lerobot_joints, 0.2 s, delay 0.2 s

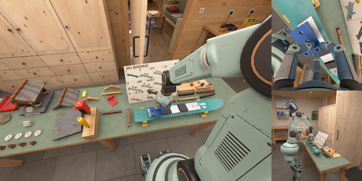R joints 2 6 131 1 37 56, 323 -7 124, -3 1 -100, 51 -86 -2, 17, tips 0 -15 145, 14 8 145, -17 10 145. Torso joints 283. Base. Head -9 52. Camera 47 199 678, 61 -9 -78, -15 -99 0
{"j1.pos": 1.7, "j2.pos": 5.9, "j3.pos": 131.4, "j4.pos": 1.5, "j5.pos": 36.9, "j6.pos": 56.3, "grip.pos": 12, "thumb_x.pos": 0.0, "thumb_y.pos": -14.8, "thumb_z.pos": 145.4, "index_x.pos": 13.6, "index_y.pos": 8.5, "index_z.pos": 144.7, "middle_x.pos": -16.6, "middle_y.pos": 9.8, "middle_z.pos": 145.4, "t1.pos": 283.4, "forward.pos": 0.0, "left.pos": 0.0, "turn_left.pos": 0.0, "pan.pos": -8.6, "tilt.pos": 51.6}

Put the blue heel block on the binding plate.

{"j1.pos": 1.3, "j2.pos": 7.9, "j3.pos": 129.6, "j4.pos": 1.5, "j5.pos": 37.5, "j6.pos": 56.1, "grip.pos": 2, "thumb_x.pos": -1.0, "thumb_y.pos": 6.1, "thumb_z.pos": 133.4, "index_x.pos": -4.0, "index_y.pos": -2.0, "index_z.pos": 134.1, "middle_x.pos": 6.4, "middle_y.pos": -8.1, "middle_z.pos": 128.4, "t1.pos": 283.4, "forward.pos": 0.0, "left.pos": 0.1, "turn_left.pos": 0.0, "pan.pos": -8.6, "tilt.pos": 51.6}
